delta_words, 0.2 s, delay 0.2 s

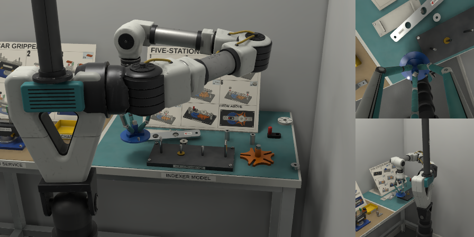R -148 657 1316, -1 100 0, 41 0 -91, 14, tips 0 -13 199, 12 7 199, -11 7 199. Base. Camera 766, -1 43 90, 100 2 0

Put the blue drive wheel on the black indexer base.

R right 74 up 40 near 3 cw 60 close 14t500510497i486491494m513493495 B500500500
